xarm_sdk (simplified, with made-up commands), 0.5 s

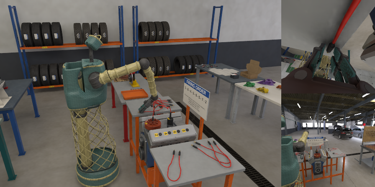R 566 -142 32, -70 11 -71, -15 -99 0, 28. Base. Camera -33 -2282 1128, 25 90 -37, 96 -27 -1
arm.set_servo_cartesian([565.7, -142.5, 32.3, -179.8, 45.1, -8.3])
arm.set_gripper_position(215)
base.move(0.0, 0.0, 0.0)

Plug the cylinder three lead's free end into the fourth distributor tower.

arm.set_servo_cartesian([565.9, -143.0, 28.4, -179.8, 44.9, -8.3])
